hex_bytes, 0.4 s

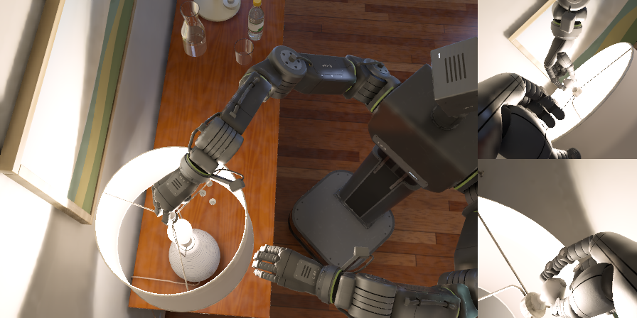R -136 864 208, -24 95 -20, -73 -31 -61, 0, tips 0 31 104, 25 50 105, 5 38 58, -8 35 52, -18 34 47. L 68 845 113, -48 86 18, 79 51 -35, 33, tips 13 -17 104, 17 -62 105, 3 -62 105, -11 -64 103, -23 -65 92. Camera 1554, 1 93 36, 100 -1 0

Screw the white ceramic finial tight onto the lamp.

800800800800800800FFF82E7ED7F47DD81B7FB80080080080080080080080080080080080080080080095B800800800800800800800800800800800800800800800
